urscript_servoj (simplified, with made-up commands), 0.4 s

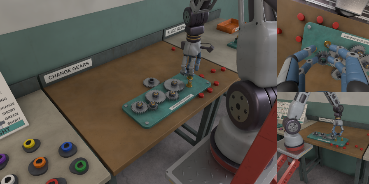R joints 30 25 123 -7 35 -132, 635 -237 92, -7 -5 -100, -31 95 -2, 35, tips 19 -26 146, 18 26 147, -18 20 146, -18 -19 146. Torso joints 450. Base. Camera 169 477 608, 60 -50 -62, -64 -76 0
servoj([0.5247, 0.4325, 2.1423, -0.1291, 0.6080, -2.3005])
rq_move(184)
set_thumb([0.019, -0.026, 0.146])
set_index([0.018, 0.026, 0.147])
set_middle([-0.018, 0.020, 0.146])
set_ring([-0.018, -0.019, 0.146])
set_torso([0.450])
set_base([0.000, 0.000, 0.0000])

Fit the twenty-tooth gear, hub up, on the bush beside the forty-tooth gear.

servoj([0.5776, 0.3779, 2.2772, -0.0582, 0.4946, -2.2520])
set_index([0.018, 0.025, 0.147])
set_middle([-0.018, -0.005, 0.135])
set_ring([-0.018, 0.006, 0.136])
